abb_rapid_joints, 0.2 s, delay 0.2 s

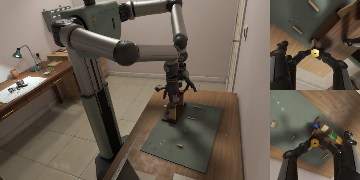R joints 79 8 -104 81 -73 -9 31, 503 -4 134, 0 -1 -100, -66 75 -1, 20, tips 0 -20 145, 23 85 142, 0 18 146, -23 78 145. L joints 95 23 -129 97 -53 0 -162, 507 149 134, 0 0 -100, -81 -59 0, 20, tips 0 20 144, 23 -80 144, 0 -18 146, -23 -78 145. Torso joints 892. Base. Camera 814 -811 762, -49 71 -51, 86 49 -15
T_ROB_R: MoveAbsJ [78.8,8.4,-103.9,80.8,-73.2,-8.9,31.0], vmax, fine, tool0;
T_ROB_R: g_MoveTo 19.9;
T_ROB_R: Set_thumb [0.0,-20.0,144.6];
T_ROB_R: Set_index [23.0,85.5,142.3];
T_ROB_R: Set_middle [0.0,17.6,145.9];
T_ROB_R: Set_ring [-23.0,78.3,144.7];
T_ROB_L: MoveAbsJ [94.9,23.3,-128.8,96.5,-52.7,0.3,-161.9], vmax, fine, tool0;
T_ROB_L: g_MoveTo 20.0;
T_ROB_L: Set_thumb [0.0,19.6,143.9];
T_ROB_L: Set_index [23.0,-80.1,144.4];
T_ROB_L: Set_middle [0.0,-18.1,145.8];
T_ROB_L: Set_ring [-23.0,-77.9,145.5];
Set_torso [892.4];
Set_base [0.0,0.0,0.0];

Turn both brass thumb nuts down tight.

T_ROB_R: MoveAbsJ [80.6,8.0,-106.4,81.7,-71.5,-7.1,15.0], vmax, fine, tool0;
T_ROB_R: g_MoveTo 22.5;
T_ROB_R: Set_thumb [0.0,-20.8,144.6];
T_ROB_R: Set_index [23.0,81.5,144.6];
T_ROB_R: Set_middle [0.0,19.4,146.1];
T_ROB_R: Set_ring [-23.0,77.9,144.0];
T_ROB_L: MoveAbsJ [93.2,24.8,-125.5,96.6,-55.5,-1.4,-146.0], vmax, fine, tool0;
T_ROB_L: g_MoveTo 22.6;
T_ROB_L: Set_thumb [0.0,20.6,143.9];
T_ROB_L: Set_index [23.0,-80.7,144.3];
T_ROB_L: Set_middle [0.0,-18.9,145.8];
T_ROB_L: Set_ring [-23.0,-77.8,145.6];
Set_base [-0.1,0.0,0.0];
